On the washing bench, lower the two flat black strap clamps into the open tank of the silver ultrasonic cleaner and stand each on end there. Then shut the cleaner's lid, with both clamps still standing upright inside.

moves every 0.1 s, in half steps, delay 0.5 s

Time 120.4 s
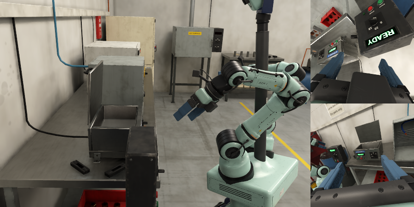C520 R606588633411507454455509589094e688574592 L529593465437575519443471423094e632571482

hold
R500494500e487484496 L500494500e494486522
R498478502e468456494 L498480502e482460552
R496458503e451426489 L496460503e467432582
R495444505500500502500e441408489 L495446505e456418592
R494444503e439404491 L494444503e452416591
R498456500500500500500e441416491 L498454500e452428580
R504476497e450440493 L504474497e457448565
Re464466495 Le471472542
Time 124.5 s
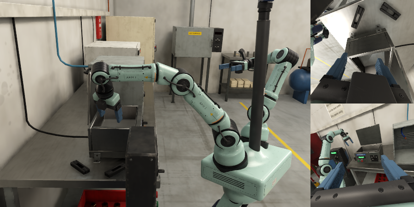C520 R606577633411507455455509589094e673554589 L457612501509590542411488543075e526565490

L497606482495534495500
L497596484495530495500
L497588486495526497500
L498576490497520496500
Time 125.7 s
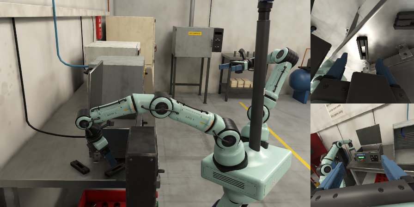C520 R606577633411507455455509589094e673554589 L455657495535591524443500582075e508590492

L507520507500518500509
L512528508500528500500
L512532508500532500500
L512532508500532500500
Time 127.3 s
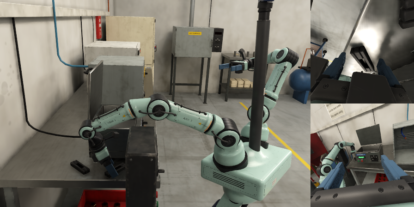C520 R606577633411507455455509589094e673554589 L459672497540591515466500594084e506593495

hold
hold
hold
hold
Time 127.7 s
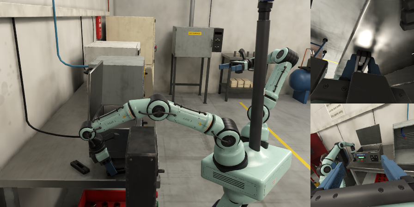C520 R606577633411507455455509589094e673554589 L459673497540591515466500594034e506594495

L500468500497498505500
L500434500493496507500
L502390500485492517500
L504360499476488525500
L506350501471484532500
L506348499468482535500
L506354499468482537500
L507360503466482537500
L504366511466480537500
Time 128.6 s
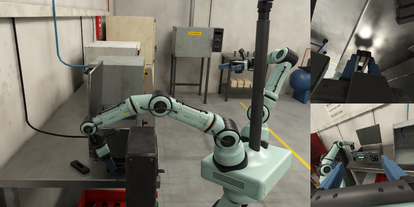C520 R605577633411507455455509589094e673554589 L458666497536592512464502593034e508588496

L502372522466480537500
L499380537466480537500
L493388550467482539500
L490402567467482539500
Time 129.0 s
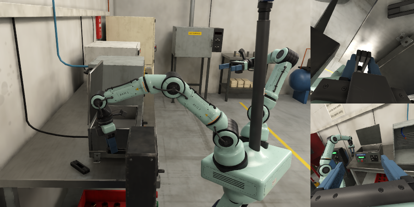C520 R606577633411507455455509589094e673554589 L459646497521598501457508590034e521569498

L485414582467482539500
L484430595467480539500
L481444603467480539500
L478458610467480539500
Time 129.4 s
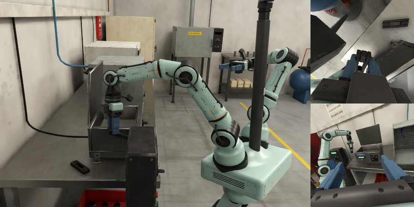C520 R606577633411507455455509589094e673554589 L460624500500598482444515582034e533558499

L477466614467482539500
L476472619467482539500
L476476621467482539500
L475488623467482539500
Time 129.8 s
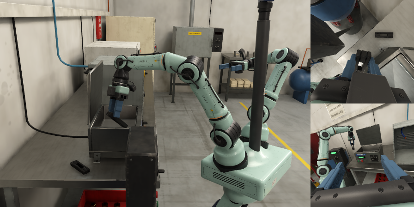C520 R606577633411507455455509589094e673554589 L458610511483592464433516573034e537556503

L474504619468482537500
L473530605470484534500
L475556584471484532500
L478576553473486530500
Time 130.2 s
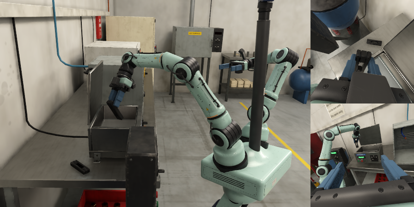C520 R606577633411507455455509589094e673554589 L455605525471580448424514564034e534559517

L481588526477488527500
L482586503481492520500
L486584490488494512500e484534513
L489574486493498507500e484522501
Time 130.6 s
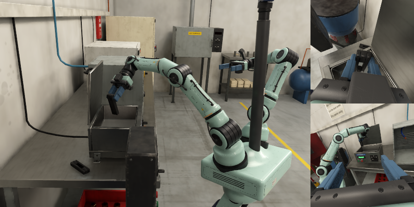C520 R606577633411507455455509589094e673554589 L450604546462561431415508553034e529571538

L493566485e485514497
L496544489e491508498
L499524494e496504501
hold
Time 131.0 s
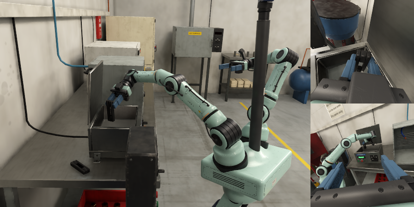C520 R606577633411507455455509589094e673554589 L447616552460546421411502546034e526584549

hold
hold
hold
L502516500
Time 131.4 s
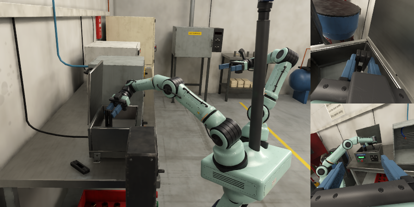C520 R606577633411507455455509589094e673554589 L445626550459542419411500545034e524587549

L502534500
L502548500498498500500
L500550500
L500546500
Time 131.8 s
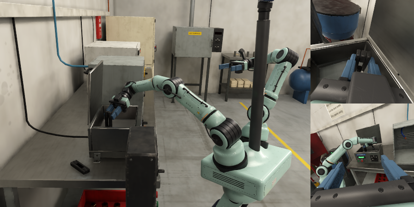C520 R606577633411507455455509589094e673554589 L445628550459543419411500545034e524587549

L500540500
L502532500
L500526500500502500526
L500516500
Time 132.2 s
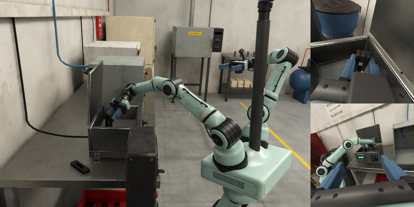C520 R606577633411507455455509589094e673554589 L445632550459543419411500545034e524588550

hold
L500506500500500500500
hold
hold
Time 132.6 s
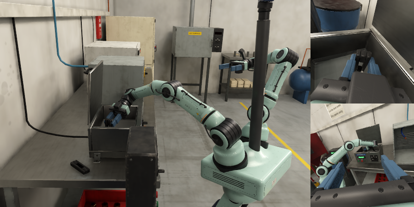C520 R606577633411507455455509589094e673554589 L445639550460542419410500544034e523592551

hold
hold
hold
hold
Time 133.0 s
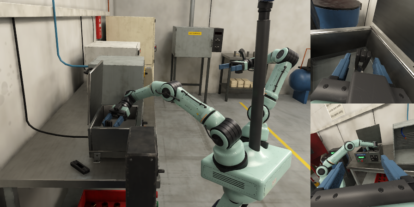C520 R606577633411507455455509589094e673554589 L445641550459542419411500545060e523592551

hold
hold
hold
hold
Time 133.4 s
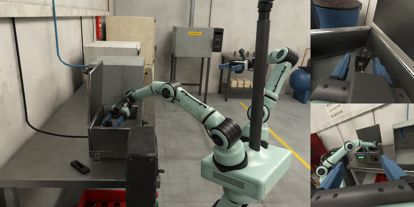C520 R606577633411507455455509589094e673554589 L445641549459542419411500545060e523592551

L504470509
L509438517
L511402526502508498500
L514384530502516491503
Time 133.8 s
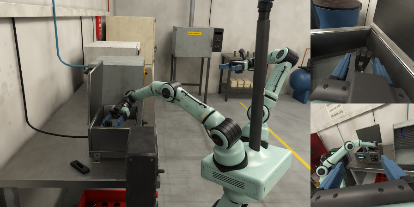C520 R606577633411507455455509589094e673554589 L445641550459542419411500545060e523592551

L511380524504526487500
L507388513507536482500
L497406486506542480500
L490426459508546478500
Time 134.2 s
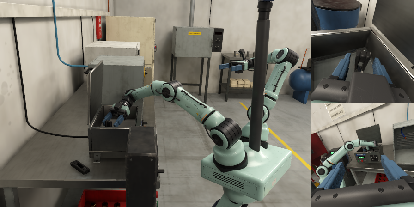C520 R606577633411507455455509589094e673554589 L445638550459542419411500545060e523592551

L484452438508546476500
L482472426508546476503
L481486422508546476500
L481492422508546478500
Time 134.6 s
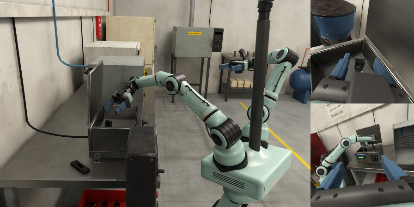C520 R606577633411507455455509589094e673554589 L447621554453546424416504554063e528581548

L481494422508546478500
L481496424508546478503
L481498424508546476500
L484500426508546476500
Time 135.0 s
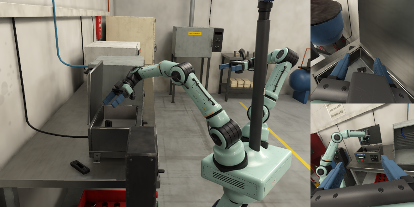C520 R606577633411507455455509589094e673554589 L445611547443555439433510573066e533565533

L484506426508546476500
L482512426508546478503
L480520426508548478500
L478528429508548478500
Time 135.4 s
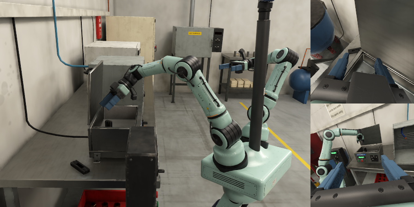C520 R606577633411507455455509589094e673554589 L442610535437564457454514588069e537557515

L477538433508548478500
L476548437508546478500
L475560444508546478500
L475572452508546478503
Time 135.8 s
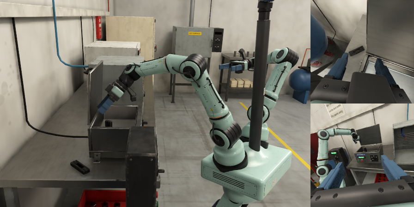C520 R606577633411507455455509589094e673554589 L439611524437574475478515597072e540554503

L476582462508546478500
L476588470508544480500
L479594476507540482500
L478596480505534485500
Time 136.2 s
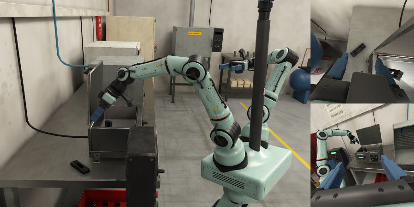C520 R606577633411507455455509589094e673554589 L436617513443582493504511599072e540554497

L478596480504524489500
L476594480
L478588480
L478582482
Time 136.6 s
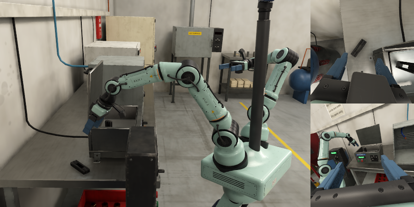C520 R606577633411507455455509589094e673554589 L432628506454588509529505596075e532559495

L481572483
L483562485
L488542490
hold
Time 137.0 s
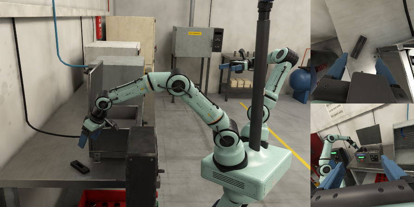C520 R606577633411507455455509589094e673554589 L429641504461591517542501591075e523568494

hold
hold
hold
L494520503
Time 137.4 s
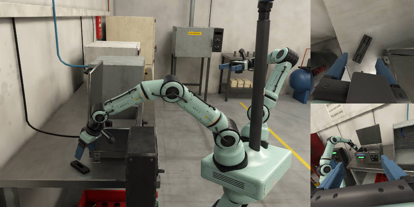C520 R606577633411507455455509589094e673554589 L426655501462591518544500590075e518574493

L489536506
L487552507
L487556507
L489554504
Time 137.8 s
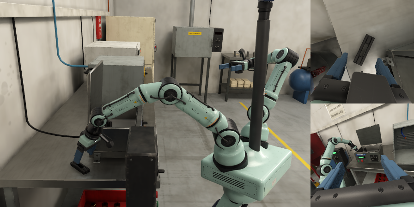C520 R606577633411507455455509589094e673554589 L425657500462591518543500590075e516576492

L491550504
L494542503
L496534503
L498522500
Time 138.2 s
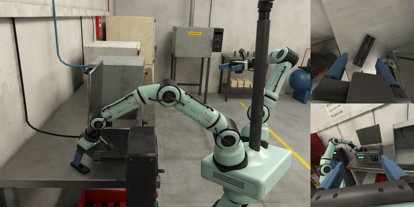C520 R606577633411507455455509589094e673554589 L424661501462591518543500590075e514578493

L500514500500500502460
L500508500500500502460
L500506500500500500460
L500504500500500500490
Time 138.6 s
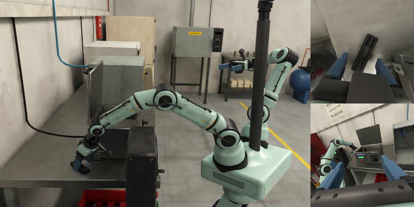C520 R606577633411507455455509589094e673554589 L422669501462591518543500590075e511583493

L500504500500500500490
L500504500500500500490
L500504500500500500490
hold
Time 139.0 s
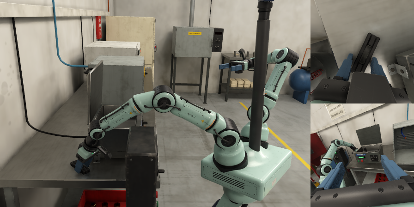C520 R606577633411507455455509589094e673554589 L422672501462591518543500590049e511584493

hold
hold
hold
L515482503500496500500
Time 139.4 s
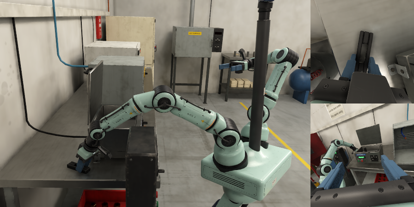C520 R606577633411507455455509589094e673554589 L422672501461590518543500590034e511584493

L534464506500490500500
L557460509500484500500
L573464510500478500500
L583478511500476500500
L581490511500476500500
L569502509500478500500
